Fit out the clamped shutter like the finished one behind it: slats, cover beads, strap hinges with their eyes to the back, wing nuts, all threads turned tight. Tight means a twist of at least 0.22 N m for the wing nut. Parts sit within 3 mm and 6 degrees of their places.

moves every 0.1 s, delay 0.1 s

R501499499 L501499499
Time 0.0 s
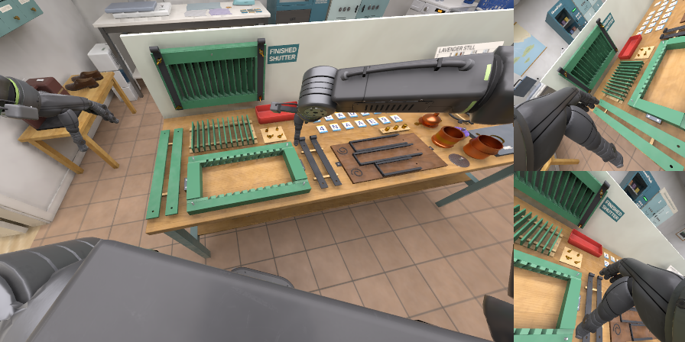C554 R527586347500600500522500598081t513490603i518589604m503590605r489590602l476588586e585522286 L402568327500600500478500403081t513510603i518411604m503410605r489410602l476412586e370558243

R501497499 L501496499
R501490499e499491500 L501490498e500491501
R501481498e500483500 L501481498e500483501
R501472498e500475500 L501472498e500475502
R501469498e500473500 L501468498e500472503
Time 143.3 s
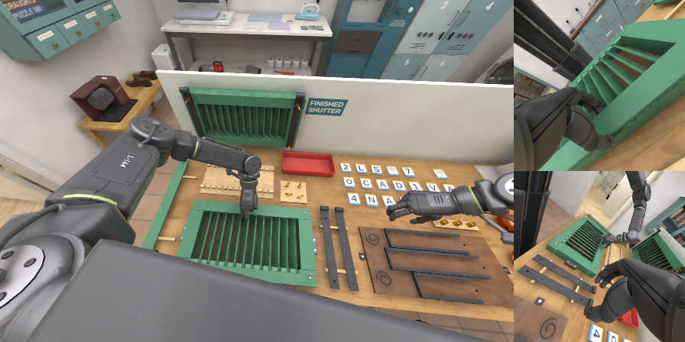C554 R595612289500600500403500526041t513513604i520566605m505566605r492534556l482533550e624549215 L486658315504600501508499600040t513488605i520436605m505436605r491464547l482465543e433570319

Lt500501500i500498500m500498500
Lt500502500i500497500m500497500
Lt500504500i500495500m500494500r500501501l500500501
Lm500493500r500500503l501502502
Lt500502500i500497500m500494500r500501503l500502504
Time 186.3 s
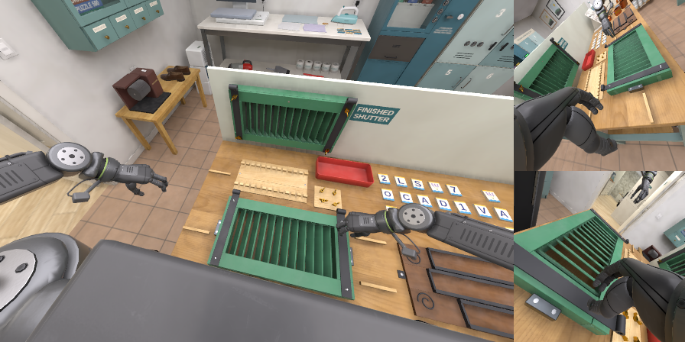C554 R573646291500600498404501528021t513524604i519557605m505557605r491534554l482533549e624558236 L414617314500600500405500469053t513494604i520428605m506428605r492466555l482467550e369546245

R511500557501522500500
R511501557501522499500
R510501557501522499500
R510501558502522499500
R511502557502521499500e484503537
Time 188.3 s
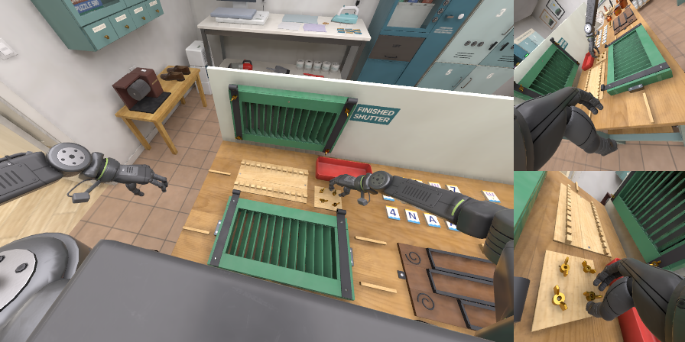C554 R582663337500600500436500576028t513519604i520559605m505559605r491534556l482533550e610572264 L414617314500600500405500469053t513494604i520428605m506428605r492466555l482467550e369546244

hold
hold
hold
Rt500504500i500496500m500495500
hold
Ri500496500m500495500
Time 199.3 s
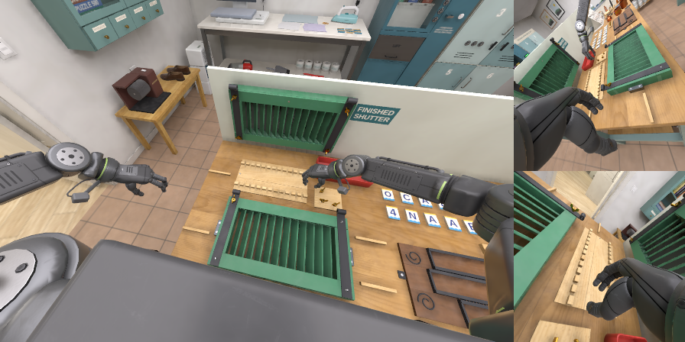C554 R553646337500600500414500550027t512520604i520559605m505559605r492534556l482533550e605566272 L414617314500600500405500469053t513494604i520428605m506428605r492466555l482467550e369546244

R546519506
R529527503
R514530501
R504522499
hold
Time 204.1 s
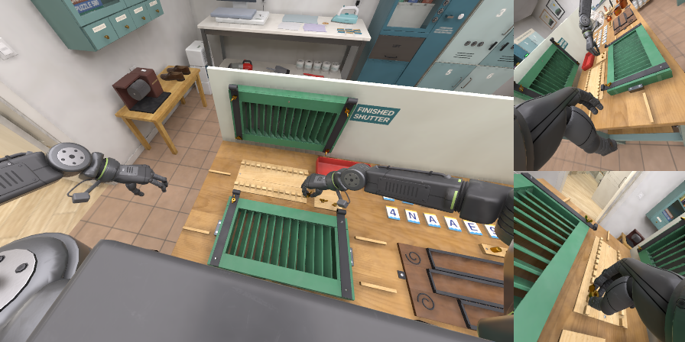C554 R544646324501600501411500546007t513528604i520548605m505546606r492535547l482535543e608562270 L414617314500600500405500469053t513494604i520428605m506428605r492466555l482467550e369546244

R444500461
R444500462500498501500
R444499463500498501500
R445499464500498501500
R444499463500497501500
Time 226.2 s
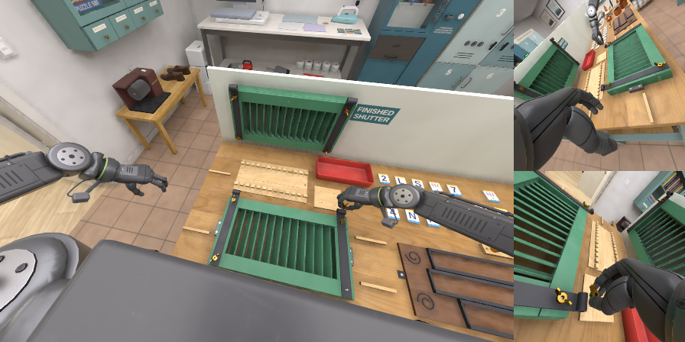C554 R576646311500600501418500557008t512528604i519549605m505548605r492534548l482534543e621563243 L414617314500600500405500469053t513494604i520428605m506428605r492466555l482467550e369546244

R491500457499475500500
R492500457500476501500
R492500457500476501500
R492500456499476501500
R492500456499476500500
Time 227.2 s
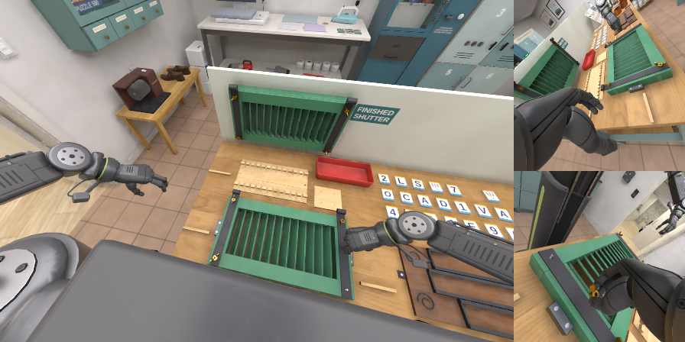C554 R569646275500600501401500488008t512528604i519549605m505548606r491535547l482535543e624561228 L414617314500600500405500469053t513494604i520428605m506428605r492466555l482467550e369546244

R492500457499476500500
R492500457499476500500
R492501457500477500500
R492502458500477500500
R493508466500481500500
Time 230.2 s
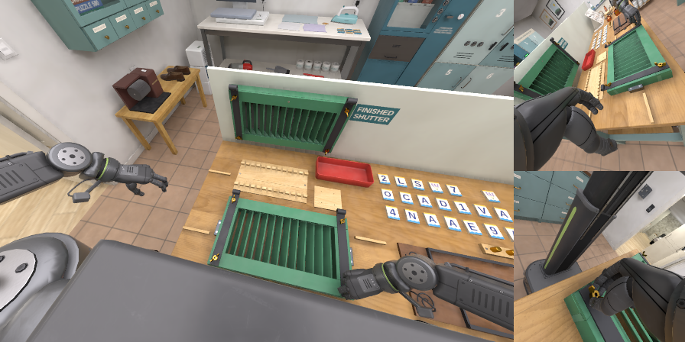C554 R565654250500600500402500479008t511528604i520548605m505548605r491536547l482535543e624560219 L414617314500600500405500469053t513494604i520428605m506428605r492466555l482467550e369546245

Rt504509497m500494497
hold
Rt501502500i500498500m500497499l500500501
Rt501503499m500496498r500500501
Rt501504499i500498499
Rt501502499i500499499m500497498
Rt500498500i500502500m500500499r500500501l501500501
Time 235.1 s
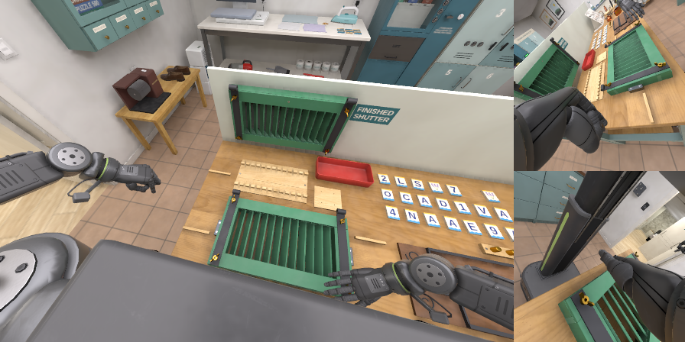C554 R565645250500600500402500482020t549585565i521613589m503621593r486615589l466599576e624555213 L414617314500600500405500469000t518463568i514460605m505463563r491466556l481468551e369546245

Rt482466507i495434512m502422471r505422481l512439496
Rt472461497i499454502m502448461r505439459l513441474
Rt479471495i500478497m502482471r503471461l506464464
Rt487484496l504490477
Rt495495498i500497499m500499495r501499494
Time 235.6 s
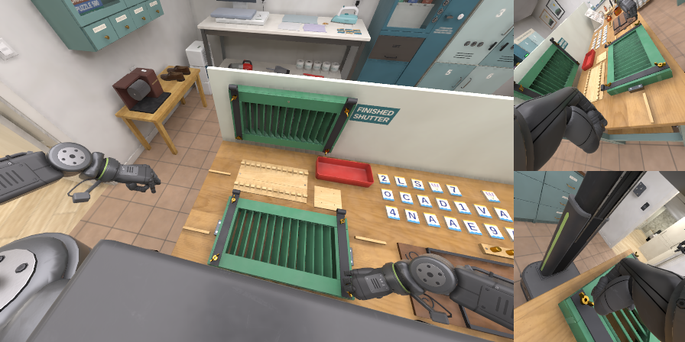C554 R565645250500600500402500482000t523541570i514545606m505537568r491534561l479532556e624555213 L414617314500600500405500469000t518463568i514460605m505463563r491466556l481468551e369546245

Rt498499499i500497499m500500496r500500496l501500497 L502501500
R498500500497494503500t499499499m500500496r500501497l501500497 L513506501501499498500
R497501501494488506500t499499499 L527512503501499497500
R496501502491483508500t499499499 L541519506502498495500
R495501503490482508500 L550523508503497494500
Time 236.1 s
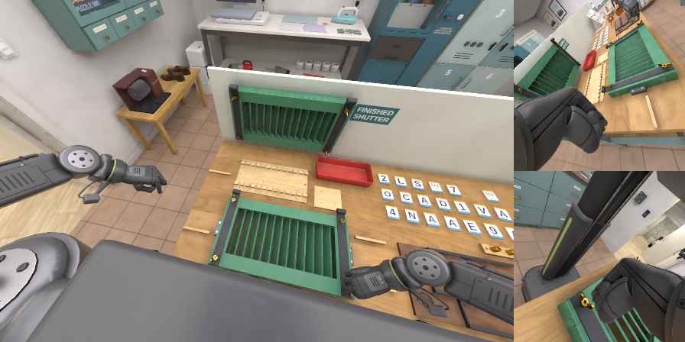C554 R564645250496600495404495474000t519537568i514540604m505536562r492534556l481532550e625557216 L420620315502600501405502468000t518463568i514460605m505463563r491466556l481468551e369546247

R495501503490481508500t499500500e498515535 L555526508503497494500
R495501503490481508500 L557527507503497494500
R495505502491483508500 L557527508504497493500
R495508501492485507500 L557526508504497493500
R496507500495490504500 L556526507504497493500
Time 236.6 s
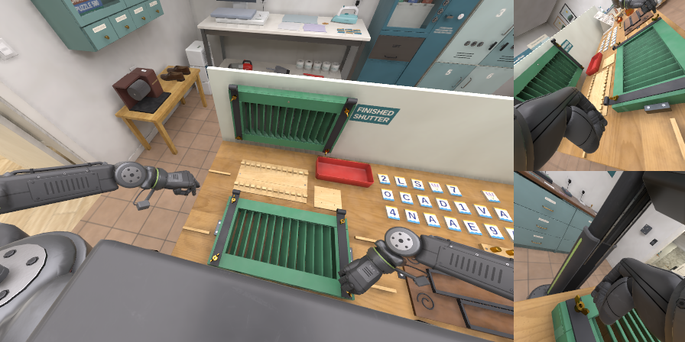C554 R561647250487597478416478451000t518537568i515539604m505536562r492534556l481532550e624563230 L443632319510599505407512464000t518463568i514460605m505463563r491466556l481468551e371551265

R498503499497495502500 L556525506504497493500
L557525506504497493500
L557524506504497493500
L548524505503497493500
L535522505502497495500
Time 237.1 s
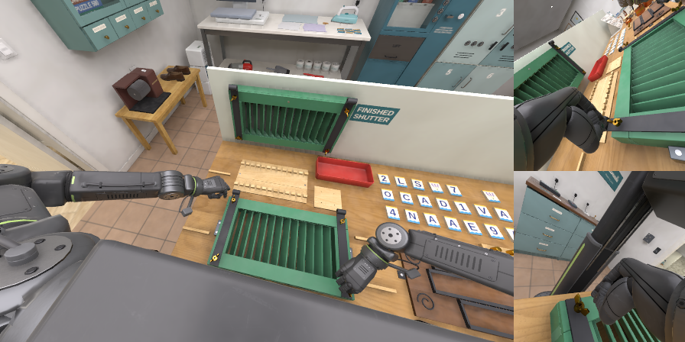C554 R560648250486595474420473446000t518537568i515539604m505536562r492534556l481532550e622566235 L468643322519598510410522461000t518463568i514460605m505463563r491466556l481468551e380564283

R500500499 L519516503502498497500
hold
R500500499 L502502500
hold
hold
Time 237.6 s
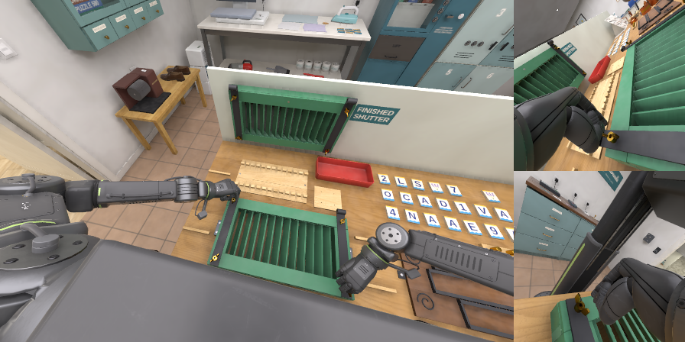C554 R561648250486596474420474446000t518537568i515539604m505536562r492534556l481532550e622566235 L475648323523597512412526460000t518463568i514460605m505463563r491466556l481468550e385575285

hold
hold
L499499500
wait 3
R500508499 L501507499
R501515499 L501513498
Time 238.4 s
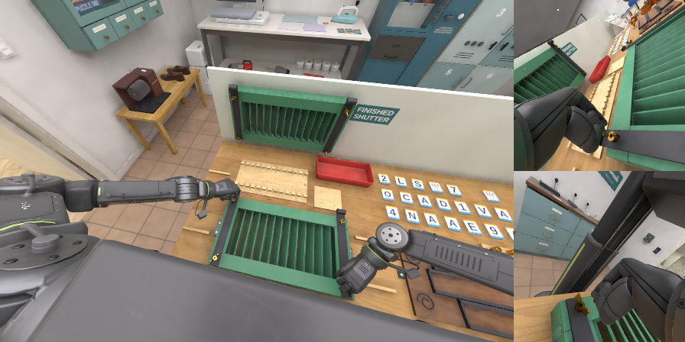C554 R561648250486596474420474446000t518537568i515539604m505536562r492534556l481532550e622566235 L475648324523597513412526460000t518463568i514460605m505463563r491466556l481468550e385575285

R501517501 L500515496
R502513505501500499500 L498512493
R505507511 L492507489
R509502514 L487503486
R513500510500500500500 L484500491
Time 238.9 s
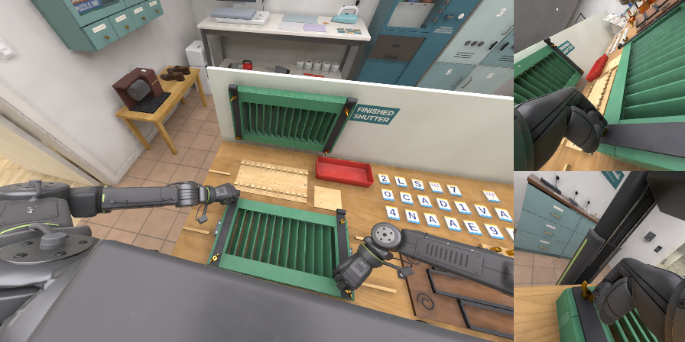C554 R562654253487596474420474446000t518537568i515539604m505536562r492534556l481532550e621569237 L474654321523597512412526460000t518463568i514460605m505463563r491466556l481468550e385578283

R514499503 L485500499
R515500494 L487500509
R512500487 L491500516
R507500481 L496500520i501504499
R502500478 L502499521i500503499
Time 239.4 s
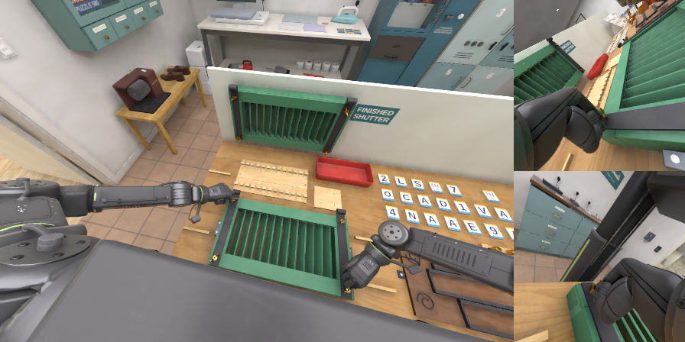C554 R568654252486596475420474446000t518537568i514541605m505536562r492534556l481532550e622568236 L469654323523597512412526460000t518463568i515460604m505463562r491466556l481468550e383575282

R496500479i500501500 L508499517
R490500483i500501500 L513499511
R486500491 L515499502
R484500498 L515499495
R485499507t500501500 L512500487i499497501
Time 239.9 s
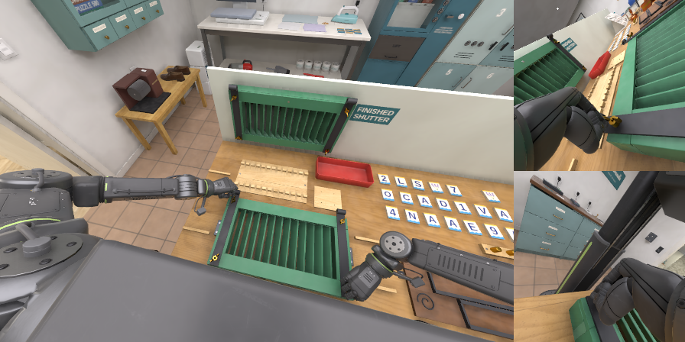C554 R565654246487596474420474446000t518536568i515536603m505536562r492534556l481532550e622567232 L472654328523597513412526460000t518463568i515464603m505463562r491466556l481468550e386575288

R488499514i499504502 L508500482i499496501
R494499519i499505502e496503518 L502500478i499496501
R500500521 L496500478i499497501
R506500518i499504501 L490500483i499497501
R511500513 L486500489
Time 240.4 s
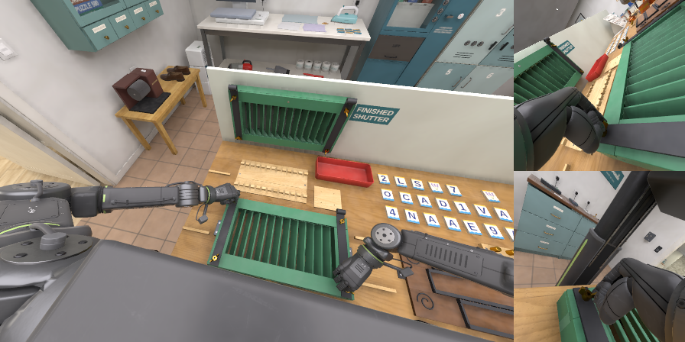C554 R562654252486596474420474446000t518537568i514543605m505536562r492534556l481532550e621569237 L474654321523597513412526460000t518463568i514457605m505463562r491466556l481468550e385579283

R514499505i500499500 L485500498i500502499
R515500497 L486500506i500502499
R513500488 L489500513i501504499
R509500482 L492500520500499500500i501504499
R504500476i500497499 L500500521i500504499
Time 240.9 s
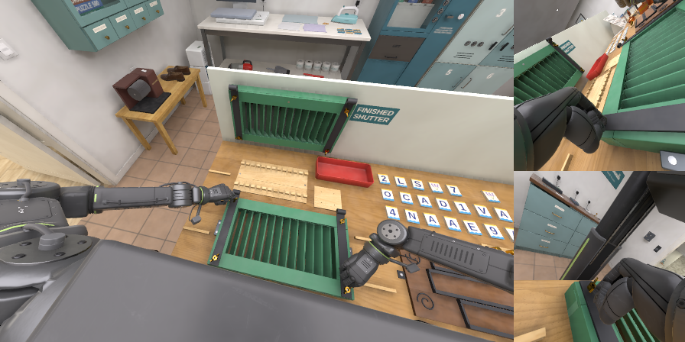C554 R567654253486596475420474446000t518537568i514542605m505536562r492534556l481532550e621569237 L469654322523597512412526460000t518463568i515458605m505463562r491466556l481468551e383576282

R498500477i500499499 L506499519i500504499
R492500481i500501500 L512499513
R487500488i500501500 L514499507i499498501
R485500497 L515499498i499498501
R484500505 L513499491i499497501
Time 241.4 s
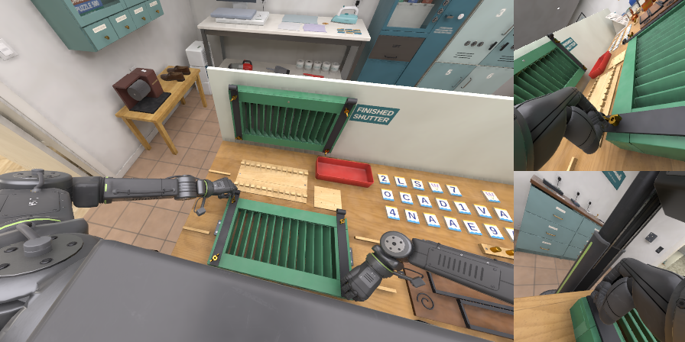C554 R565654246487596474420474446000t518537568i515536602m505536562r492534556l481532550e622568232 L473654328523597512412526460000t518463568i515464603m505463562r491466556l481468551e387576288

R488500513i499504502 L510499483i499496501
R492500518 L505499479i499495502
R499500520i499503502 L498500478i499496501
R504500519 L492500480i499497501
R510499514i500501500 L488500487
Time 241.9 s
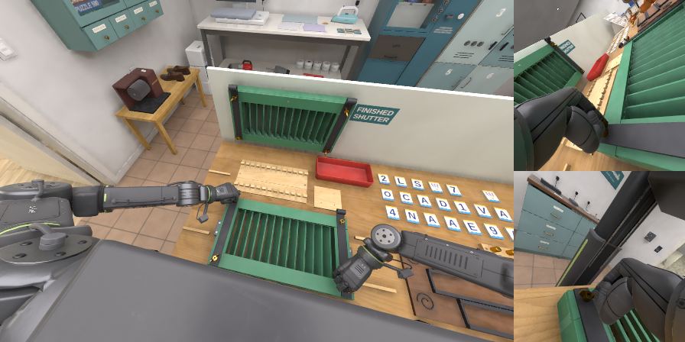C554 R562654252486596474420474446000t518537568i514543605m505536562r492534556l481532550e621570237 L474654322523597513412526460000t518463568i514455606m505463562r491466556l481468550e385579284

R513499508i500499500 L485500494
R515500499 L486500503
R514500491 L487500511i501506499
R511500484i500497499 L491500518i501507498
R506500478i500496499 L494500524i500507498
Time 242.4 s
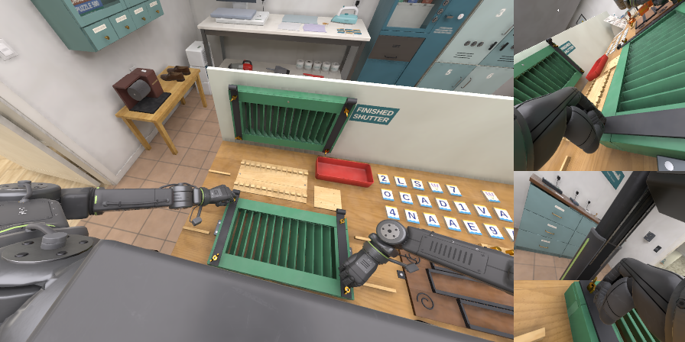C554 R567654254486596475420474446000t518537568i514542605m505536562r492534556l481532550e621569237 L470654321524596512412526460000t518463568i515455606m505463562r491466556l481468551e383576282

R498500479i500498499 L502501523i500505498
R492500481e502496494 L509500518
R488500486i500501500 L513499509
R486500493i499504502 L515499501i499496502
R485499502i499505502 L514499492i499495502
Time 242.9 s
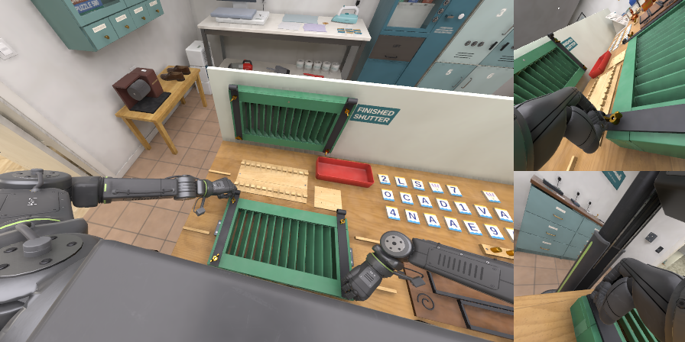C554 R566654246487596474420474446000t518537568i515535602m505536562r492534556l481532550e622567232 L472654328523597512412526460000t518463568i516466602m505463562r491466556l481468551e386575287

R486500510i499506502 L511499485i498494502
R491500517 L506500480i499497501
R496500520i499505502 L501500478i499496501
R503499520i499506502 L494500479
R508499516i499500500 L489500483i499498500
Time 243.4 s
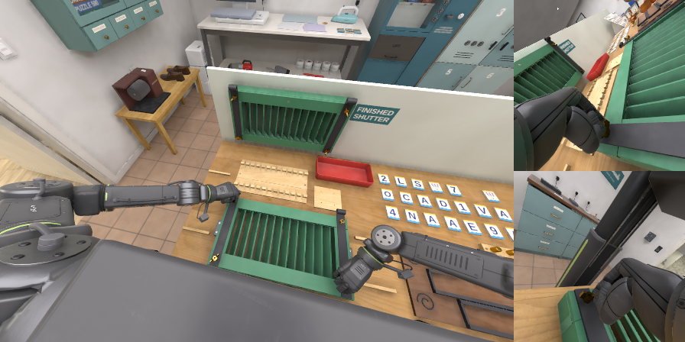C554 R561654251486596474420474446000t518537568i514543605m505536562r492534556l481532550e621570237 L475654322523597513412526460000t518463568i514459605m505463562r491466556l481468550e386579284

R512499509i500497499 L485500491i499500500
R514500502i501493498 L484500500
R514500493i501492498 L486500508i500501500
R512500486 L490500515
R508500480 L496500519i500503499
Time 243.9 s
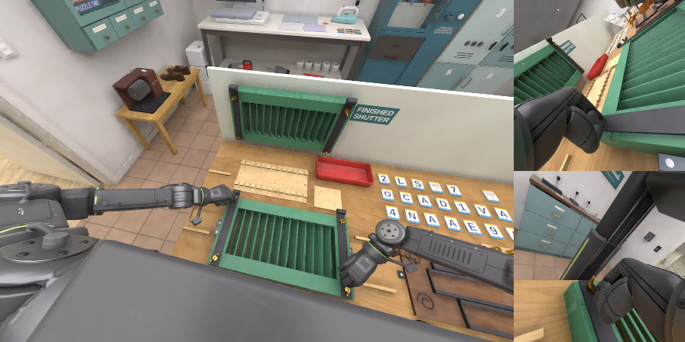C554 R567654254486596475420474446000t518537568i514544606m505536562r492534556l481532550e621569237 L469654321523596512412526460000t518463568i514457605m505463562r491466556l481468551e383576281

R503500475i501496498 L502499520i500502499
R495500478i500499500 L508499517
R489500483 L512499512i499499501
R486500492i499505502 L515499504
R485500501i499506502 L515500496i499496502
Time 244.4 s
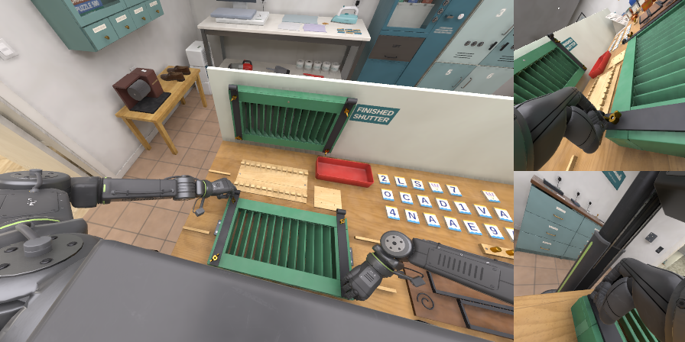C554 R566655246487596474420474446000t518537568i515535603m505536562r492534556l481532550e622568232 L471654328523597512412526460000t518463568i515465603m505463562r491466556l481468550e386575287

R486500509i499506502 L512500488
R489500515i499507502e496505517 L508499482i499496501
R495500519e496503518 L502499478i499495501
R500500520i499506501 L497500478i499496501
R505499517i499505501 L493500482i499500500
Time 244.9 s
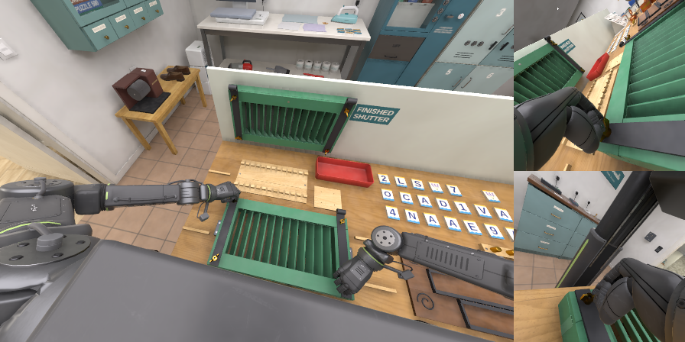C554 R561655251486596474420474446000t518537568i514543605m505536562r492534556l481532550e621570236 L475654323523597513412526460000t518463568i514457605m505463562r491466556l481468550e386579285

R508499512i500497499 L490500488i500501500
R509500505i501493498 L490500494i500502499
R509501501i501491498 L491500498i500504499
R507500498i501492498 L493501501
R506500497i501492498 L494500502i501507498
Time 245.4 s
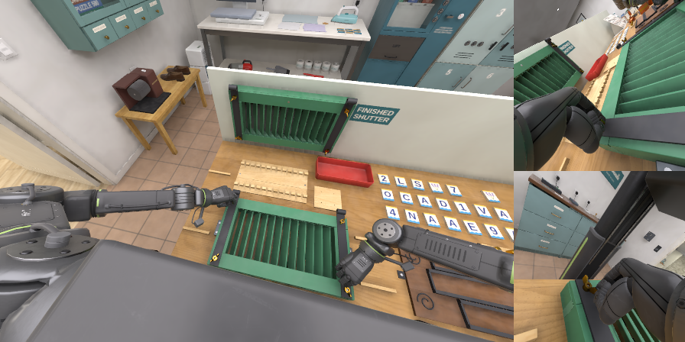C554 R565655255486596474420474446000t518537568i514544606m505536562r492534556l481532550e621570238 L471654320523596512412526460000t518463568i513451607m505463562r491466556l481468551e383578281

Ri501492497
Ri501492497 Li501507498
R500500498 Li501509497
R500500498i501495498 Li501511497
Ri501494497 Li501511496
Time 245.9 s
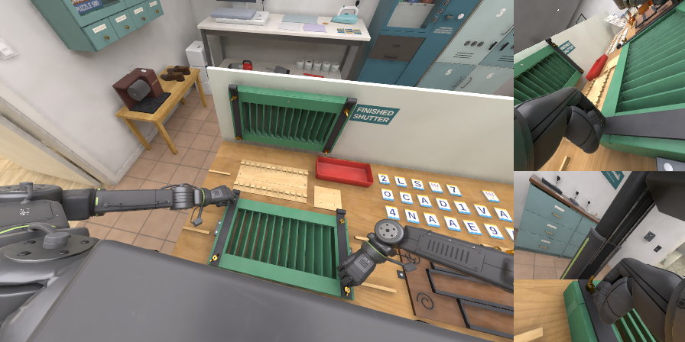C554 R565655254486596474420474446000t518537568i514541605m505536562r492534556l481532550e621569238 L471654320523596512412526460000t518463568i514452607m505463562r491466556l481468550e383577281

Li502513496
Ri501492497
R501500498i501495498 L497501501i502513495
R502500497i502491496 L499500500i502512495
R503501496 L500500500i502512495
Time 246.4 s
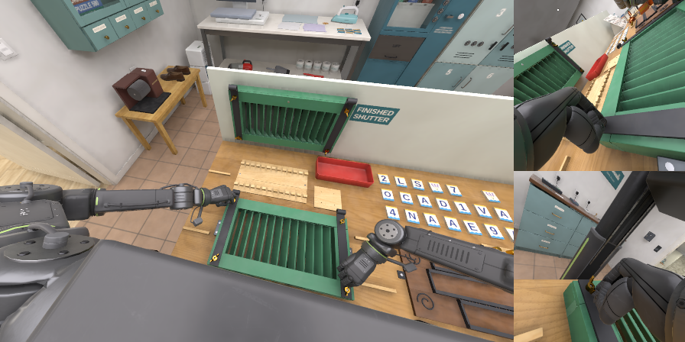C554 R566655254486596474420474446000t518537568i514540604m505536562r492534556l481532550e621569237 L471655320523596512412526460000t518463568i514459605m505463562r491466556l481468550e383577281

R504501495i501492497 L499500500i502511495
R505501495500501500500i501490496 L497500501i502511495
R506500494500506500500i500491496 L496499502500502501500i502511495
R506501494500512500500i502490495 L497499503500505500500
R506501493500518500500 L499499502500511500500i500498501
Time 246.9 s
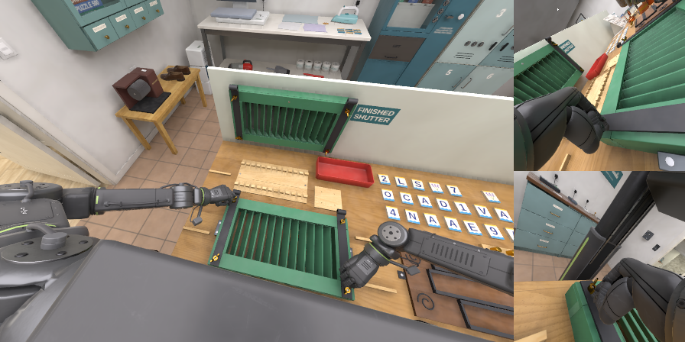C554 R567655253485596475418474449000t518537568i517537604m505536562r492534556l481532550e622569236 L470655321523597512412526461000t518463567i516469601m505463562r491466556l481468550e384577282

R507501492500521500500i500493496 L500499502500517500500i499495502
R505500492500522500500i501496498 L499499503500521500500i499493503
R503500493500523500500i501499500 L497499505501523501500
R501500494500524500500 L496499507500524501500i498491504
R501500495500525500500i499504502 L497499509500524501500i498491504e529477534
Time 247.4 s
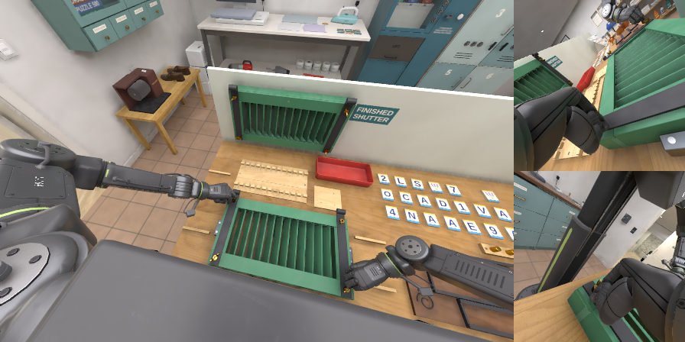C554 R568655251478596481406474477000t518536568i516530600m505536562r492534556l481532550e623565227 L469655322526596506405527486000t518463568i516469601m505463562r491466556l481468550e390565298

R501500494500524500500i499505503 L499499508500524501500i498490504e527486527
R501500493500524500500i499506503 L500500505500524501500i498491503e523494520
R500499492500524500500i499505502 L500499504500525501500i499498501e522499517
R500499493500523500500 L500499504500525501500e520503514
R499499495500516500500 L501500504499524501500i500499500e518507511
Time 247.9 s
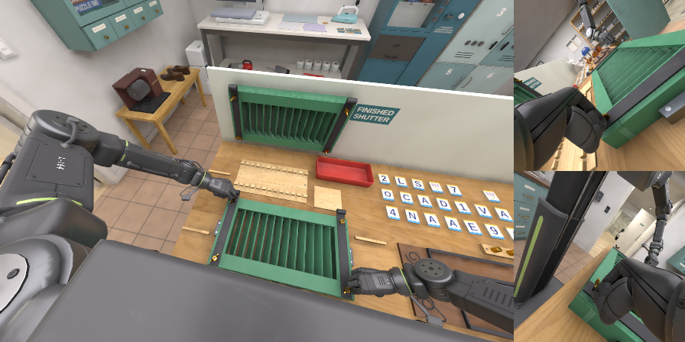C554 R568655249473596489404474513000t518537568i515538604m505536562r492534556l481532550e624560216 L469654325526596497406526521000t518463568i514459605m505463562r491466556l481468550e400558308

L502501504499524501500i500501500e520509511
L502500504500524500500e518511509
L503500504500523500500e518512508
L502499502500516500500e512509505
hold
